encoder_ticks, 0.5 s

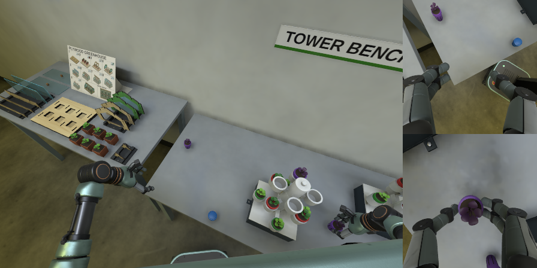R joints -18 48 51 78 -49 4, 227 -622 772, 11 9 -99, 65 -76 0, 39, tips 0 -28 145, 12 28 147, -12 28 147. L joints -5 13 103 38 -82 33, 451 199 928, 25 -43 -87, -87 -50 0, 76, tips 0 47 145, 12 -45 147, -12 -46 147. Torso joints 879. Base. Head -5 52. Camera 127 -8 1634, 61 -5 -79, -9 -100 0
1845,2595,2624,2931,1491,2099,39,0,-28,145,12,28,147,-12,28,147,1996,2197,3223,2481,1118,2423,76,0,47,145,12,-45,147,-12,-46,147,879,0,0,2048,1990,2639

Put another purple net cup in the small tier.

1738,2777,2891,2922,1421,2330,24,0,-19,143,12,22,145,-12,21,145,1996,2197,3222,2481,1118,2423,76,0,47,145,12,-46,147,-12,-45,146,879,0,0,2048,1990,2640
